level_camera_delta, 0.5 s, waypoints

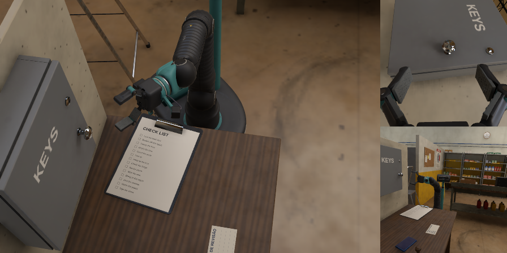R -228 974 637, -70 -17 -69, 14 -98 10, 96. Camera 2210, -4 85 52, 100 4 0

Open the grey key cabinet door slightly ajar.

R458476452499500500468
